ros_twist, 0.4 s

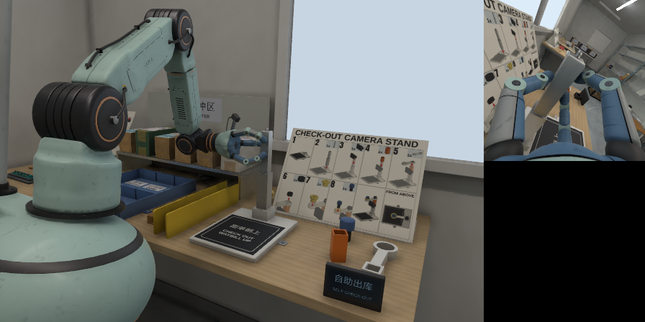R 457 -125 235, 10 -100 2, -100 -10 2, 32, tips 0 -27 147, 20 12 145, -19 11 145. Base. Camera -420 -565 420, 84 49 -23, 51 -86 3

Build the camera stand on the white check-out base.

twist: {linear: {x: 0.000, y: 0.000, z: -0.003}, angular: {x: 0.00, y: 0.00, z: 0.00}}
gripper: {position: 0.010}
thumb: {thumb_x: 0.000, thumb_y: 0.009, thumb_z: -0.005}
index: {index_x: -0.009, index_y: -0.006, index_z: -0.005}
middle: {middle_x: 0.007, middle_y: -0.003, middle_z: -0.004}
cmd_vel: {linear: {x: 0.000, y: 0.000}, angular: {z: 0.000}}
